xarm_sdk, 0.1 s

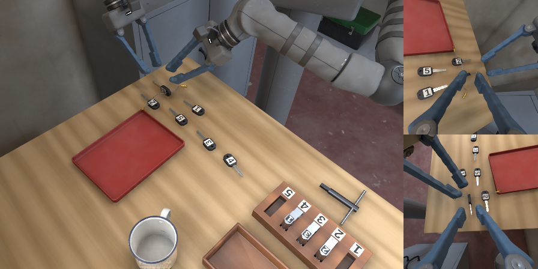R 404 -335 973, 23 53 -82, 92 -40 0, 24. L 411 -263 973, 25 -69 -68, -75 -58 31, 20. Camera 1046 7 1586, -59 -18 -78, -32 95 3
right.set_servo_cartesian([404.2, -335.2, 973.0, 179.8, -35.0, 66.8])
right.set_gripper_position(164)
left.set_servo_cartesian([411.1, -262.6, 973.5, 155.8, -41.5, -35.5])
left.set_gripper_position(138)

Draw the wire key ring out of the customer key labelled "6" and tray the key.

right.set_servo_cartesian([404.1, -333.0, 965.0, 179.8, -35.0, 66.8])
left.set_servo_cartesian([411.0, -262.7, 973.5, 155.8, -41.6, -35.5])
